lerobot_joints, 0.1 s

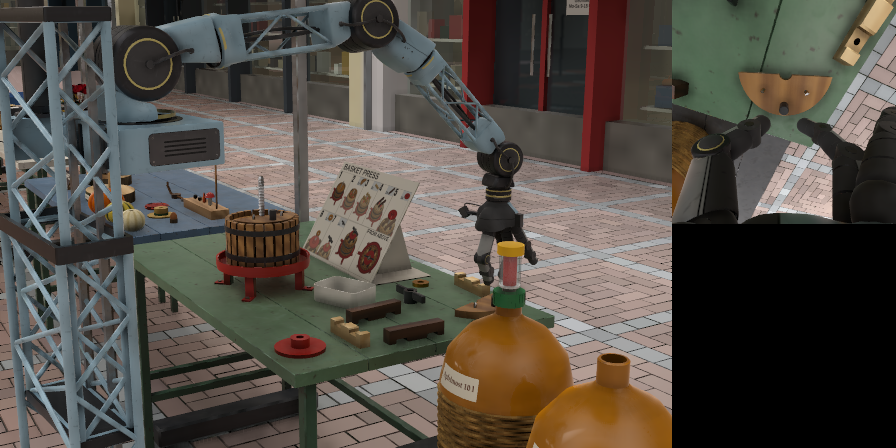R joints 4 78 -8 60 12 43 -27, 891 -120 101, 0 0 -100, 98 22 0, 36, tips 0 -31 176, 30 123 158, 0 28 178, -30 123 158. Torso joints 701. Camera -624 -1579 707, 57 79 -23, 81 -58 -1
{"j1.pos": 4.1, "j2.pos": 77.7, "j3.pos": -8.2, "j4.pos": 60.0, "j5.pos": 11.5, "j6.pos": 43.3, "j7.pos": -27.0, "grip.pos": 23, "thumb_x.pos": 0.0, "thumb_y.pos": -30.8, "thumb_z.pos": 176.0, "index_x.pos": 30.3, "index_y.pos": 123.3, "index_z.pos": 158.3, "middle_x.pos": 0.0, "middle_y.pos": 28.3, "middle_z.pos": 178.0, "ring_x.pos": -30.3, "ring_y.pos": 123.3, "ring_z.pos": 158.3, "t1.pos": 701.4}

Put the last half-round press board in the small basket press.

{"j1.pos": 4.1, "j2.pos": 78.1, "j3.pos": -8.2, "j4.pos": 59.6, "j5.pos": 11.5, "j6.pos": 43.2, "j7.pos": -26.9, "grip.pos": 24, "thumb_x.pos": 0.0, "thumb_y.pos": -30.9, "thumb_z.pos": 176.0, "index_x.pos": 30.3, "index_y.pos": 125.3, "index_z.pos": 156.4, "middle_x.pos": 0.0, "middle_y.pos": 28.3, "middle_z.pos": 177.9, "ring_x.pos": -30.3, "ring_y.pos": 125.3, "ring_z.pos": 156.4, "t1.pos": 701.2}
